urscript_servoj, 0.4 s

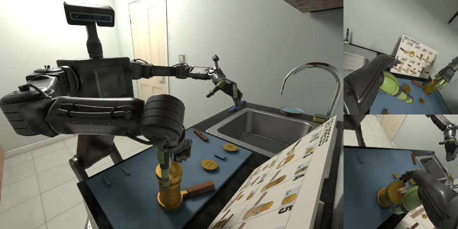R joints 87 32 -83 51 122 -94 -91, 554 -205 124, 0 0 -100, -36 93 1, 80, tips 15 -1 125, 24 94 125, 6 94 126, -10 40 66, -22 39 60. L joints 78 58 -76 87 -50 35 -157, 582 169 235, -7 -90 -43, -100 7 0, 96, tips 15 12 123, 21 -106 124, 4 -106 125, -13 -107 122, -28 -104 102. Torso joints 475. Base. Camera 743 -488 420, -49 79 -37, 85 52 -3
servoj([1.5158, 0.5626, -1.4464, 0.8870, 2.1263, -1.6356, -1.5853]) # right
rq_move(43) # right
set_thumb([0.015, -0.001, 0.125]) # right
set_index([0.024, 0.094, 0.125]) # right
set_middle([0.006, 0.094, 0.126]) # right
set_ring([-0.010, 0.040, 0.066]) # right
set_little([-0.022, 0.039, 0.060]) # right
servoj([1.3622, 1.0168, -1.3225, 1.5257, -0.8684, 0.6073, -2.7353]) # left
rq_move(0) # left
set_thumb([0.015, 0.012, 0.123]) # left
set_index([0.021, -0.106, 0.124]) # left
set_middle([0.004, -0.106, 0.125]) # left
set_ring([-0.013, -0.107, 0.122]) # left
set_little([-0.028, -0.104, 0.102]) # left
set_torso([0.475])
set_base([0.000, 0.000, 0.0000])

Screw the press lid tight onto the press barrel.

servoj([1.5128, 0.5698, -1.4454, 0.9028, 2.1257, -1.6297, -1.5786]) # right
rq_move(116) # right
set_thumb([0.016, 0.018, 0.125]) # right
set_index([0.023, 0.084, 0.125]) # right
set_middle([0.006, 0.084, 0.125]) # right
set_ring([-0.010, 0.040, 0.064]) # right
set_little([-0.021, 0.039, 0.058]) # right
set_base([0.000, 0.000, -0.0003])
